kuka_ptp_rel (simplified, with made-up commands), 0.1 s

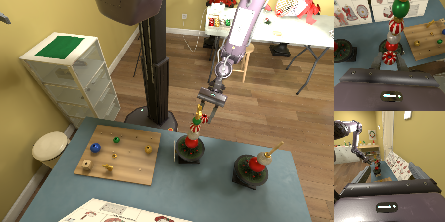R joints 68 49 -62 86 -45 58 -133, 528 -53 552, -17 98 -7, 98 17 10, 110. L joints 14 103 -125 111 64 -6 -93, 145 526 213, 67 14 -73, 21 -98 0, 39. Torso joints 899. Base. Camera 560 669 765, -48 -40 -78, -65 76 1

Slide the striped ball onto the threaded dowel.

L: PTP_REL {A1 -0.11, A2 3.25, A3 1.15, A4 0.59, A5 -1.69, A6 -0.41, A7 4.13}
L: GRIP(37.3)
